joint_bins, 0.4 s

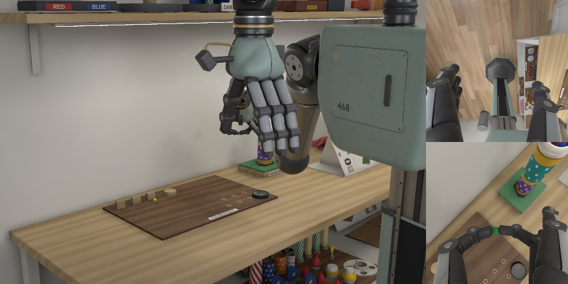R joints -14 23 105 99 -21 -95 128, -97 -815 185, -27 -45 -85, -87 49 2, 8, tips 0 -16 128, 23 85 142, 0 9 130, -23 85 142. L joints 145 20 -119 104 -71 47 -102, 475 100 449, 0 0 -100, 0 -100 0, 126, tips 0 76 145, 23 -74 147, 0 -74 147, -23 -74 147. Torso joints 775. Base. Camera 911 734 634, -49 -84 -25, -87 50 0

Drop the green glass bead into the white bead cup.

99 158 170 81 140 139 106 0 128 128 128 128 128 128 128 128 128 128 128 128 128 128 128 128 128 128 128 255 128 128 128 128 128 128 128 128 128 128 128 128 128 128 128 128
